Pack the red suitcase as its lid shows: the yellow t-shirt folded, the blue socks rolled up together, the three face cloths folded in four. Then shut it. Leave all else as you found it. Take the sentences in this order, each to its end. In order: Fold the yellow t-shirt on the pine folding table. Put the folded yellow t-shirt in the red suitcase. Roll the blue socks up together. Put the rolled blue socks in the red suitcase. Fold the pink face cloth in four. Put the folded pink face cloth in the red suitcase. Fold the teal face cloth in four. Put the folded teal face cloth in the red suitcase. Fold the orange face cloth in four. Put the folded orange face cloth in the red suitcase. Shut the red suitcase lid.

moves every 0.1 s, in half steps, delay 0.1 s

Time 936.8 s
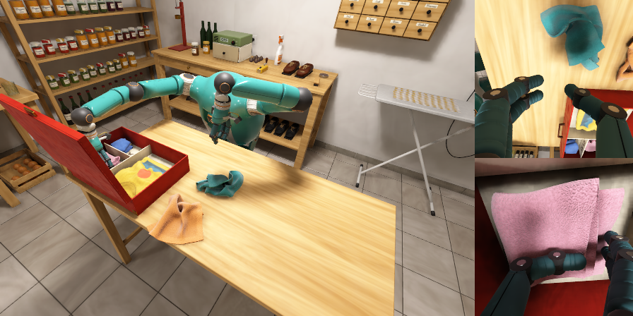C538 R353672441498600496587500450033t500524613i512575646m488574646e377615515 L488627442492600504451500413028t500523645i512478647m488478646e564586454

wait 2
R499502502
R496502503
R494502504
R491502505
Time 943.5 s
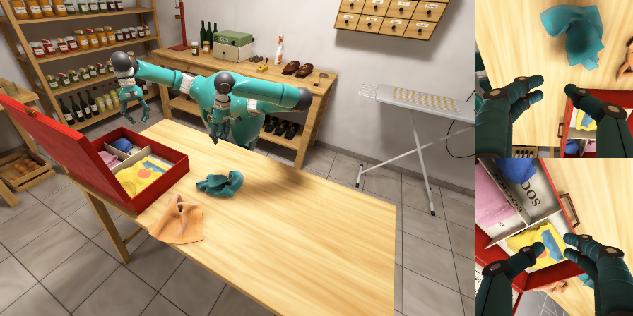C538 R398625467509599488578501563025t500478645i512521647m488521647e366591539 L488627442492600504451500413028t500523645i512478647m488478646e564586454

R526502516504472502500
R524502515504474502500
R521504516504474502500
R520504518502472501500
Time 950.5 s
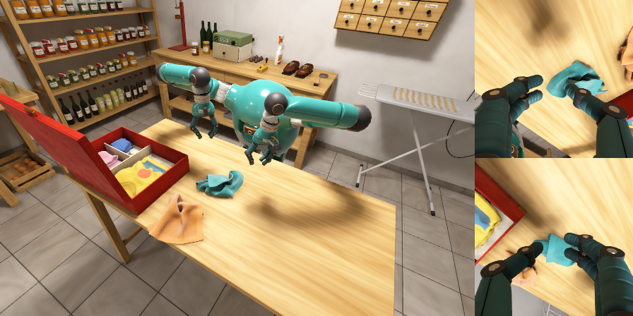C538 R473630450503600491593500536028t500477645i512522647m488522647e422588510 L526630413487599500408488463030t500524645i512477647m488477646e606587424

R518506499502526501500 L483506494496526503500
R520506500502526501500 L481506493496526503500
R520506500500526500500 L480508495496526503500
R519506498500526500500 L483508494494526504500
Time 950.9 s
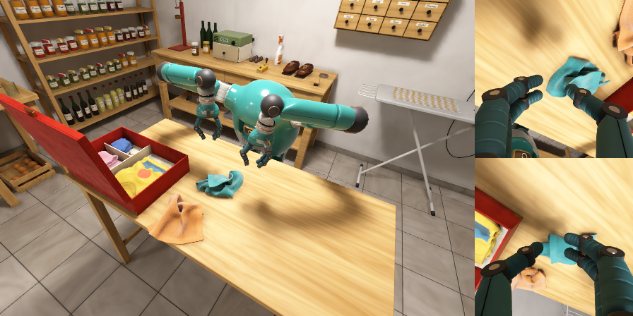C538 R477631450501600491598500517028t500477645i512522647m488522647e425586507 L522631412484599500403485482030t500524645i512477647m488477646e604588422

R519506498500526500500e514486493 L483506494496526505500
R519508498498526499500 L483506494500524504500
R518506499496526500500 L480508495502522505500
R518508499496526500500 L480508495502522505500
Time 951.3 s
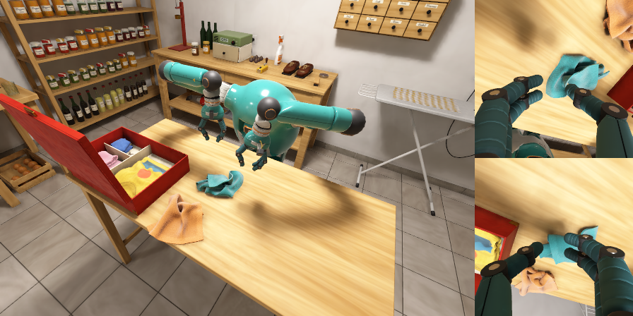C538 R481633450500600490600500498028t500477645i512522647m488522647e427584506 L518633411482598501402482502030t500524645i512477647m488477646e601590421

R519508498497526501500 L481508493502522505500
R521508497497526501500 L479508493504522506500
R521508497496526500500 L479508493504524506500e485504495
R520508496496526500500 L479508493504524506500
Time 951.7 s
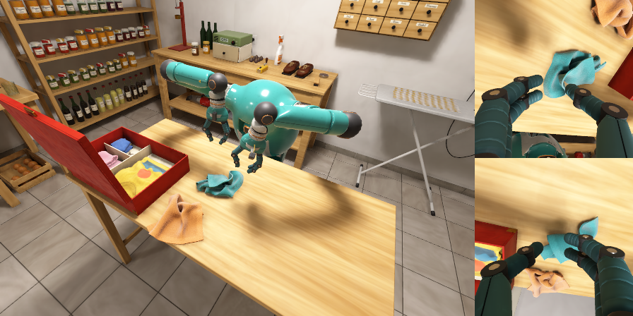C538 R485634449497599488598500478028t500477645i512522647m488522647e430582504 L514635409479597507404478517030t500524645i512477647m488477646e598592419

R519508498496526500500 L479508493504522506500
R521508497496526500500 L479510493504522506500
R521508497496526500500 L481510493504522506500
R521510497496526500500 L481510493501522507500
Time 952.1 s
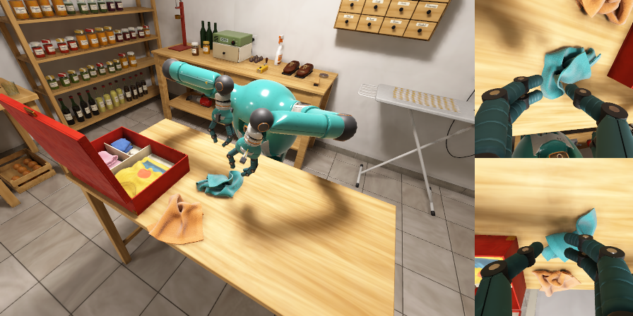C538 R489636448494599485591499459028t500477645i512522647m488522647e433581502 L509636408476596513410473533030t500524645i512477647m488477646e594594418

R520510496495526502500e525486489 L479510493501522507500
R520510496496526503500e527484490 L479510493504522506500
R520508496496526500500 L481512493504522506500
R520510494496526500500 L481510493504522506500
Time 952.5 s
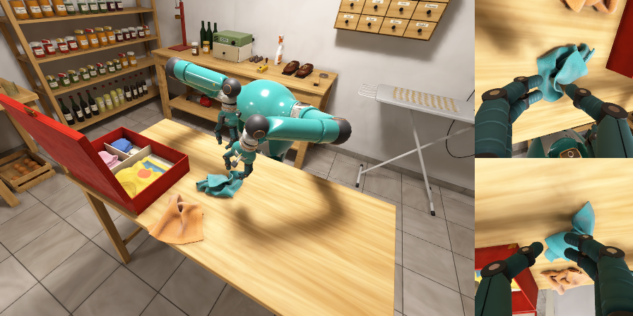C538 R494638448490598484582499442028t500477645i512522647m488522647e438578499 L505639407475595520418468547030t500524645i512477647m488477646e590597416

R520510494496526500500 L481510493504524506500
R520512496496526500500e520504481 L481512493502524505500
R520512496496526500500e517512477 L481512493502522505500
R520512496496526500500e519510478 L481512493504522506500
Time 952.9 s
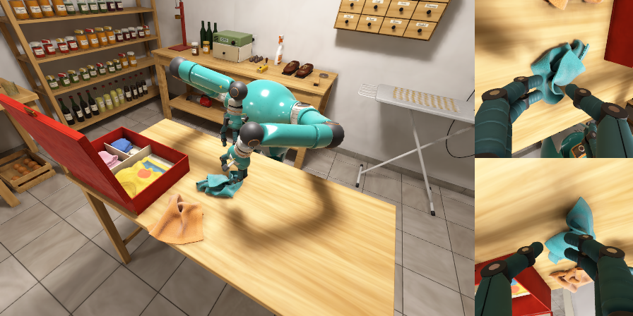C538 R498640446487598483569497428028t500477645i512522647m488522647e443577496 L501641405475593526429463560030t500524645i512477647m488477646e585600415

R520512496496526500500 L483512494504522506500
R518512495496526500500 L484512497504522506500
R518512495497526501500 L484514497502522505500
R518512495495526502500 L485514495502522505500
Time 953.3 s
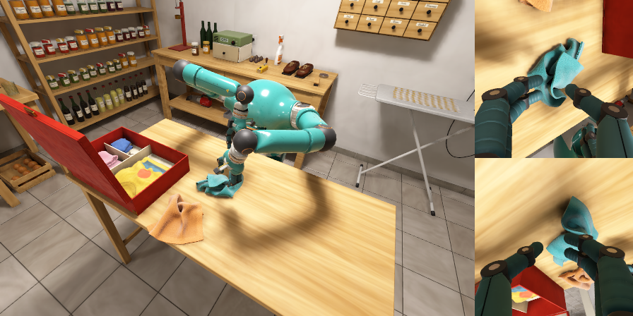C538 R502643446483597483553494416028t500477645i512522647m488522647e447578492 L497643404476591533441459569030t500524645i512477647m488477646e579603414

R518514495495526502500 L486514496504522506500
R518516495495526502500 L488514497504522506500
R516516494496526503500e526508481 L488514497505520504500
R516518494496526503500e522520477 L490514498505516503500
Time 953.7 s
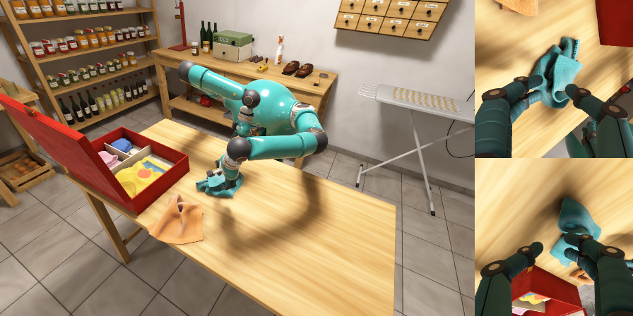C538 R506646444478596483536492407028t500477645i512522647m488522647e454578489 L494646404478589539455455577030t500524645i512477647m488477646e573607414

R515522496496526505500e526518477 L490516498505516503500
R513522495496524505500 L490518498505516503500
R514522493496524505500 L490518498505514503500
R513526495497526505500 L490520498507514503500
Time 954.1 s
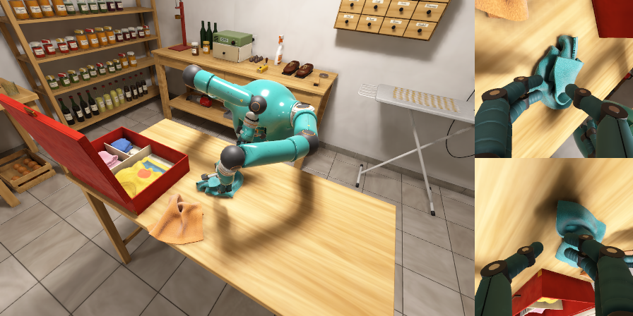C538 R509650443472595485518490402028t500477645i512522647m488522647e459581485 L492650403481587546466450580030t500524645i512477647m488477646e566610415

R513526495497526507500 L492518498507514503500
R511522496496520505500 L494516499505512503500
R508514497496514503500 L497510501502508501500
R505508498 L497506501500504500500
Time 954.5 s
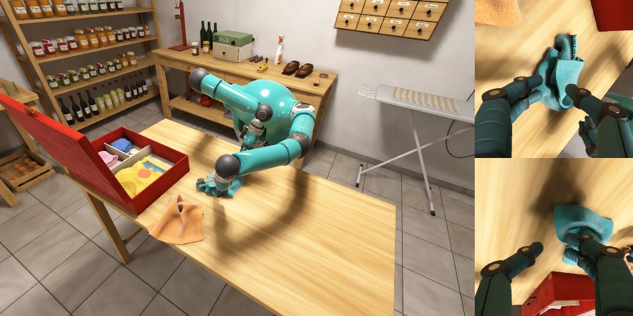C538 R511655442466593488501488401028t500477645i512522647m488522647e466583481 L490654403484584552475446580030t500524645i512477647m488477646e560614416

L500502500500502500500
R500500500500500500500
hold
hold
hold
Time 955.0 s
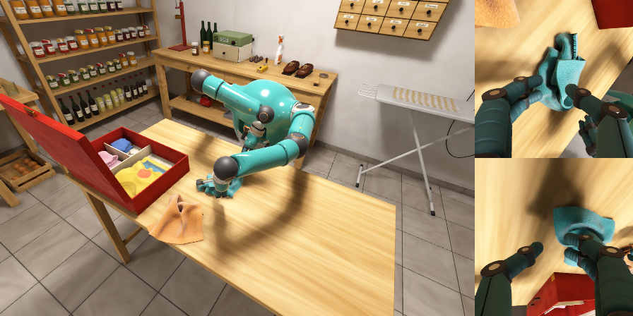C538 R512656442465593489497487401028t500477645i512522647m488522647e467584481 L490654403485584552477446581030t500524645i512477647m488477646e559614416

R501504498499500502500 L496504503t500499499i500502499
R503508499498500504500 L494510508504500497500t500494498i500505498m500504499
R503514499497498505500 L492516512504500495500t500499500i500502500m500501500
R502516496499498506500 L492518512504500495500t500494499i500505499m500504499
R502516496499500506500 L492518512504500495500t500490497i500508498m500508498
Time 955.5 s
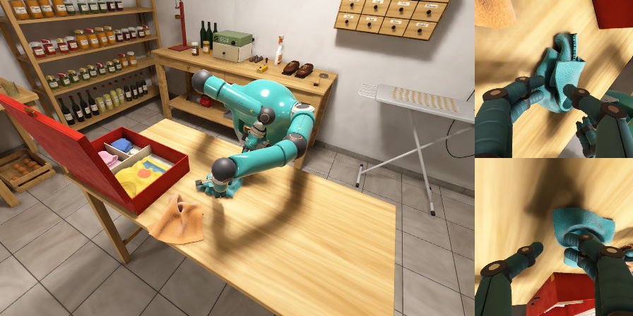C538 R512658442463592488498486401028t500477645i512522647m488522647e469584480 L489656405487583554476445580024t500521644i512480646m488479646e557615417

R504518497497500505500 L492518512504500495500t500499500i500501500m500501500
R501520498497498505500 L493516510503498495500t500505502i500495501m500497501
R501520498498498508500 L496516509503498495500i500494502m500496502
R501520498497498507500 L497516507504500497500
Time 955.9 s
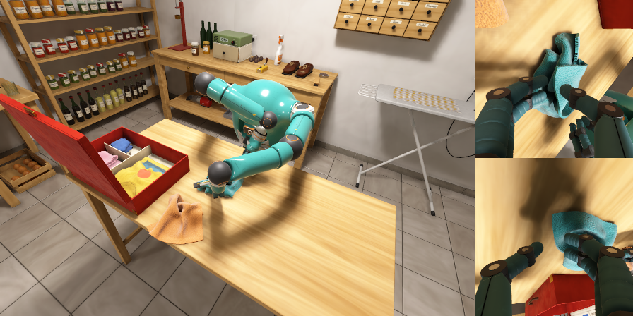C538 R512662441459590486500485401028t500477645i512522647m488522647e472586479 L488660407490582556474443578019t500518644i512483645m488481645e555617417

R499520497497498505500e517502497 L497516505
R499522497497498505500 L497514505502500501500
R499522497497498505500 L499512506502500501500
R498524499497500505500 L499510506
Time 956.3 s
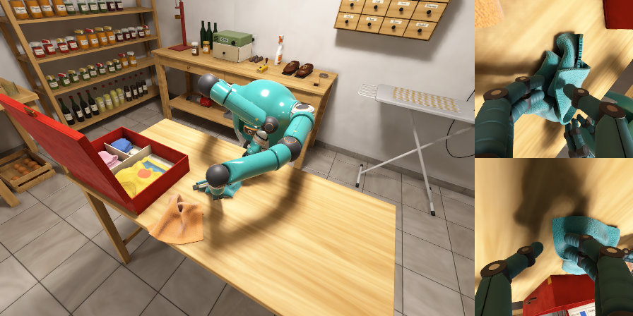C538 R512666441455588484502483401028t500477645i512522647m488522647e475587478 L487663409491581558473442577025t500521645i512479647m488479647e554620417

R498522499498500504500 L498506508
R498518499 L498504510
R498512499 L498502508
R498506499 L498500504
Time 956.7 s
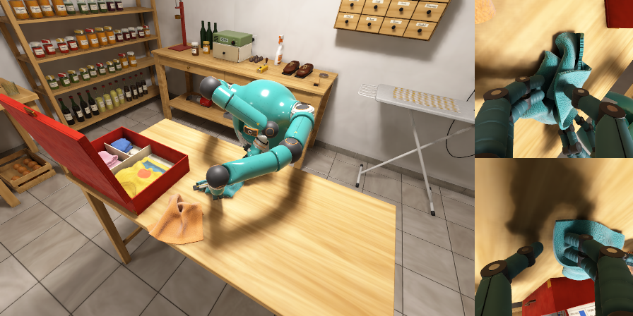C538 R512671440453586483503482402028t500477645i512522647m488522647e477589477 L487665410490581558473442577025t500521645i512479647m488479647e555620417

L499500502
hold
R500500500
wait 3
R501500498t500504500i500494500m500495500 L499498502t500495500i500505500m500505500
R500500496 L498498504
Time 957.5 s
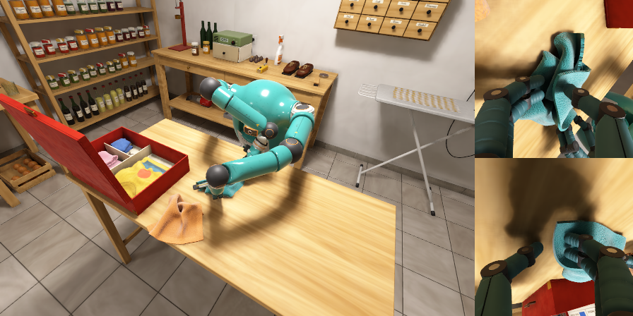C538 R512672440453586483503482402028t500477645i512522647m488522647e477590476 L487665411490581558473442577025t500521645i512479647m488479647e555621417

R500500496t500504500i500494500m500495500 L498498504t500495500i500505500m500505500
R500498496t500504501i500494500m500495500 L498498504t500495500i500505500m500505500
R501498494t500504501i500494500m500495500 L498496504t500495500i500505500m500505500
Rt500505500i500494500m500495500 L498496504t500495500i500505500m500505500
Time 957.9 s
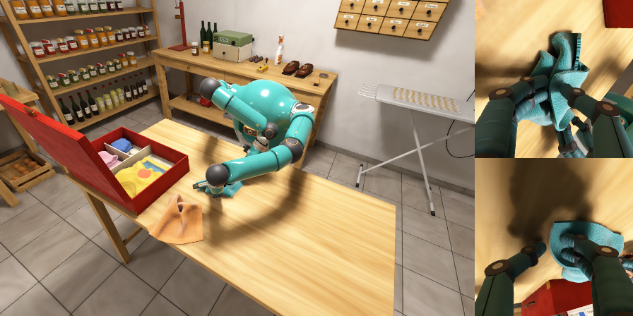C538 R512671439453586483503482402017t500482645i512515647m488516647e477590476 L486664412490581558473442577013t500515645i512485647m488485647e555620417

R500500496t500506500i500494500m500494500 L498498504t500495500i500506500m500506500
R500500496t500506500i500494500m500494500 L498498504t500495500i500506500m500506500
R501500494t500506500i500493500m500494500 L498498504t500495500i500506500m500506500
Rt500506499i500493499m500494499 L500498504t500494499i500507499m500507499
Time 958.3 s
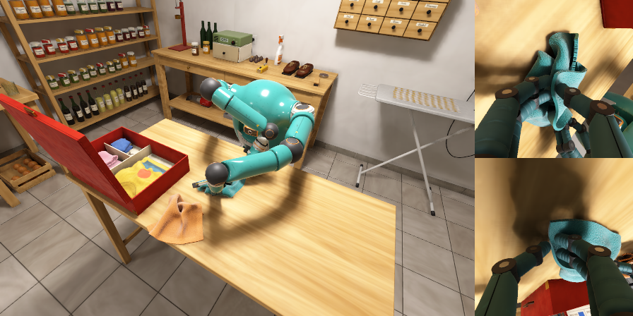C538 R512671438453586483503482402003t500488646i512508647m488510647e477590476 L486664412490581558473442577003t500511646i512491647m488490647e556620417

R499500497t500506499i500494499m500494499 Lt500498499i500508499m500508499
Rt500506499m500494499 Lt500496498i500504498m500504498
Rt500506500m500494500 Lt500488495i500509496m500510496
Rt500502499m500498499 Lt500480491i500514493m500514493
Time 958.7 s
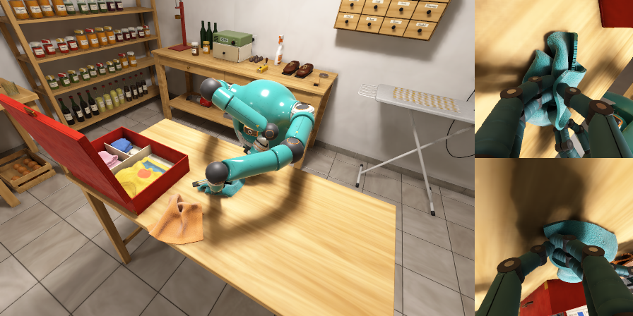C538 R512671438453586483503482402000t500493646i512502647m488506647e477590476 L486664413490581558473442577002t500512647i512493648m488493648e556620417

Rt500509496i500492497m500493497 Lt500476488i500518491m500518491
Rt500516491i500486493m500487493
Rt500520489i500483491m500484492 Li500517492
Rt500519489
hold
Rt500517490i500485492m500487493
R501498503499500497500t500508494i500494495m500495496
